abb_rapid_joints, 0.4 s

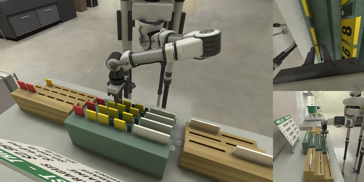R joints -41 107 94 138 82 75 -167, 524 -149 67, 0 0 -100, 95 -31 0, 25. Torso joints 648. Base. Camera 1110 -39 623, -77 -3 -64, -5 100 1
MoveAbsJ [-41.2,106.8,94.2,138.5,81.9,74.8,-167.4], vmax, fine, tool0;
g_MoveTo 24.9;
Set_torso [647.9];
Set_base [0.0,0.0,0.0];

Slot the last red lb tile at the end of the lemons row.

MoveAbsJ [-41.7,108.8,88.9,137.7,76.5,76.9,-165.7], vmax, fine, tool0;
Set_base [-0.1,0.2,0.0];
